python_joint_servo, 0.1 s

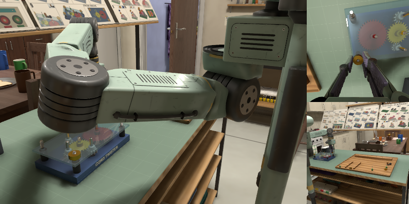R joints -67 99 74 120 74 99 130, 624 36 84, 0 -1 -100, 10 99 -1, 25. Torso joints 599. Base. Camera 127 559 384, 44 -82 -36, -88 -47 0
arm.servo_j([-1.164, 1.729, 1.294, 2.096, 1.288, 1.721, 2.265])
arm.gripper.move(0.025)
torso.move(0.599)
base.move(0.000, 0.000, 0.000)

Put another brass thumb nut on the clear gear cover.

arm.servo_j([-1.167, 1.720, 1.292, 2.099, 1.295, 1.720, 2.706])
arm.gripper.move(0.018)
